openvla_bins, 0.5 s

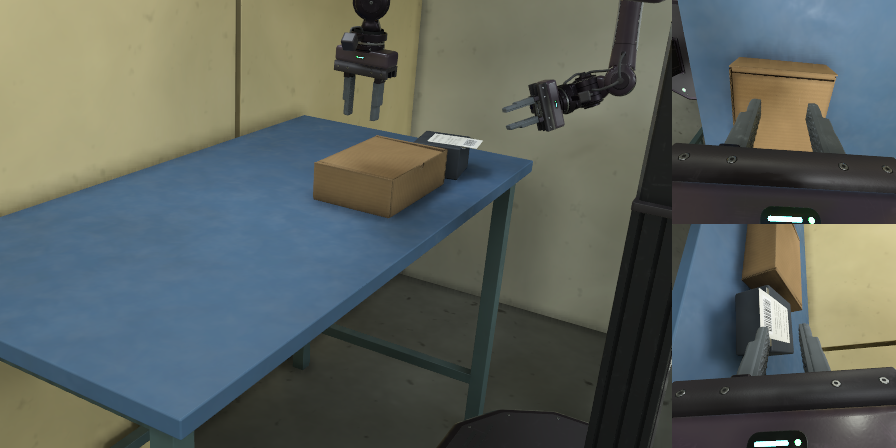R 400 -244 1834, -92 33 -22, -27 -93 -24, 30. L 49 -217 1539, -8 92 38, -86 -26 44, 47. Base. Camera 560, 5 -93 -37

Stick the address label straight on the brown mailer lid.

127 128 129 128 128 128 70 127 128 129 128 128 128 109 128 128 128
